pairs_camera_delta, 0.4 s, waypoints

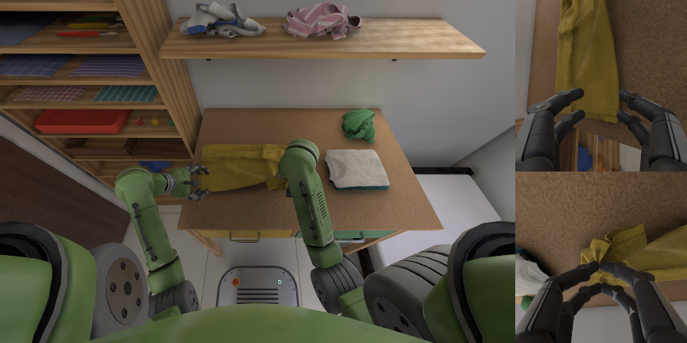R 118 6 689, 8 14 99, -98 -14 10, 0, tips 18 -9 144, 18 6 143, -18 5 143, -18 -5 143. L -206 38 694, 39 2 92, 0 100 -2, 49, tips 19 33 147, 18 -33 147, -18 -33 147, -18 33 147. Base. Head 0 57. Camera 1500, 0 -54 -84

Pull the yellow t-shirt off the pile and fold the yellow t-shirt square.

R: position x=-1 y=-64 z=+25 rotation rx=-3.3 ry=-5.4 rz=-8.0 thumb thumb_x=+0 thumb_y=+20 thumb_z=-11 index index_x=+0 index_y=-28 index_z=-17 middle middle_x=+0 middle_y=-26 middle_z=-16 ring ring_x=+0 ring_y=+27 ring_z=-17 | L: position x=+5 y=+1 z=+0 rotation rx=+0.5 ry=-0.1 rz=-0.2 grip=+1 thumb thumb_x=+0 thumb_y=+0 thumb_z=+0 middle middle_x=+0 middle_y=+0 middle_z=+0 ring ring_x=+0 ring_y=+0 ring_z=+0 | base forward=+0 left=+0 turn_left=+0.0
